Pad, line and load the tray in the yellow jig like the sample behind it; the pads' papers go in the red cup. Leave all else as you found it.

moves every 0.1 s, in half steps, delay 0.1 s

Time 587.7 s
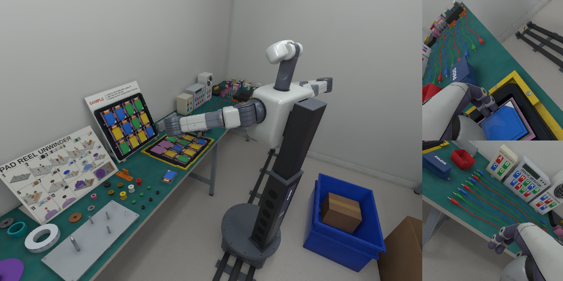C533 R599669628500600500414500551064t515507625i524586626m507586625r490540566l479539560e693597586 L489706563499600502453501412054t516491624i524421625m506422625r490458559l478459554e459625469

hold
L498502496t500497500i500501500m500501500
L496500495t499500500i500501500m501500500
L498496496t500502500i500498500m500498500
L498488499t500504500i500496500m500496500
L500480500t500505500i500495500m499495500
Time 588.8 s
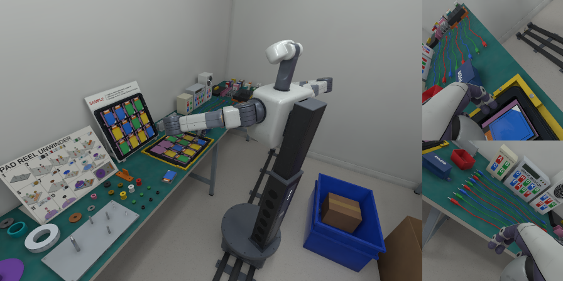C533 R599669628500600500414500551064t515507625i524586626m507586625r490540566l479539560e693597586 L488700562499600502454501411065t516494624i524414625m506414625r490459562l478460557e458621465

L458500399500448500500r500500502
L452500384500438500500l500500501
L446502375500432500500r500500502
L445502374500430500500r500501501
L445502374500430500500r500501501
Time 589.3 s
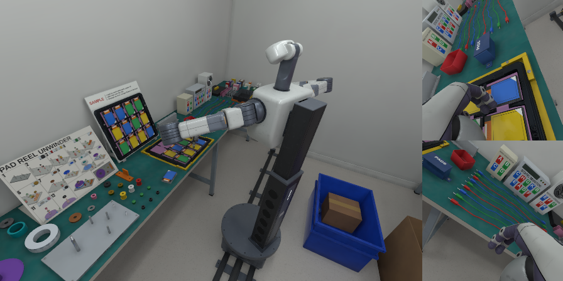C533 R599669628500600500414500551064t515507625i524586626m507586625r490540566l479539560e693597586 L479699540498600501492501400065t516494624i524414625m506414625r490459565l479461559e459620442

L446500375500432500500r500501501
L446500375500432500500
L445500374500430500500
L445502374501430498500
L445502374501430498500
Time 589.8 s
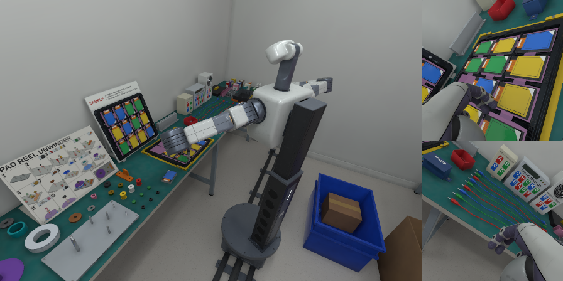C533 R599669628500600500414500551064t515507625i524586626m507586625r490540566l479539560e693597586 L466699510497600500547501412065t516494624i524414625m506414625r490460566l478461559e468611417

L445502374500432500500
L447500378498432499500
L451500386498438499500
L454500398500444500500e526466469
L464502421500456500500e519478482
